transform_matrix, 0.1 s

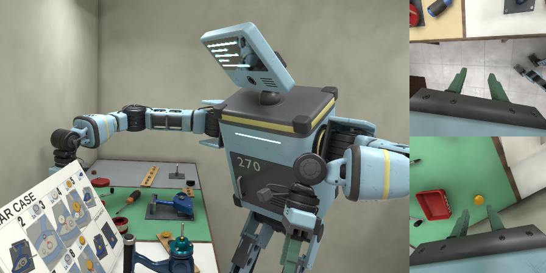R 564 -487 84, 3 0 -100, 89 46 2, 40. L 444 275 155, 29 2 -96, -81 -53 -26, 49. Base. Camera 1034 520 540, -75 -64 -19, -66 75 7
right matrix: -0.464 0.885 0.028 0.564 0.886 0.464 -0.002 -0.487 -0.015 0.024 -1.000 0.084; gripper: 0.040
left matrix: 0.509 -0.812 0.286 0.444 -0.851 -0.525 0.023 0.275 0.132 -0.255 -0.958 0.155; gripper: 0.049
base: 0.000 0.000 0.000

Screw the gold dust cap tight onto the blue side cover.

right matrix: -0.462 0.887 0.005 0.565 0.887 0.461 0.008 -0.487 0.005 0.008 -1.000 0.063
left matrix: 0.509 -0.812 0.287 0.444 -0.851 -0.525 0.022 0.275 0.132 -0.255 -0.958 0.156
